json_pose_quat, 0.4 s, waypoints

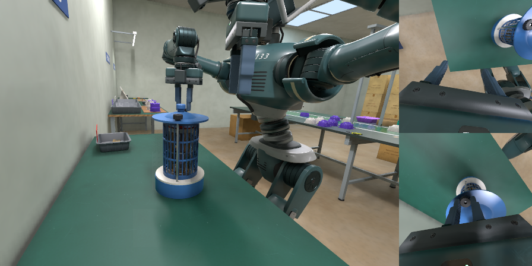R 375 12 252, 0 0 -100, -82 58 0, 24. L 355 307 322, 0 1 -100, -34 -94 -1, 80. Base. Camera 552 623 320, -35 -91 -24, -94 35 4
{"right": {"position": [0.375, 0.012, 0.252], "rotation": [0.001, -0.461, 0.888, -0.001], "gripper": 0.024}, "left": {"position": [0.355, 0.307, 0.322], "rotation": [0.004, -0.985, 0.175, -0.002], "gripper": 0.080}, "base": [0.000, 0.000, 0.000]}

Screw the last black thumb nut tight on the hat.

{"right": {"position": [0.375, 0.013, 0.252], "rotation": [0.001, -0.374, 0.928, -0.001], "gripper": 0.000}}
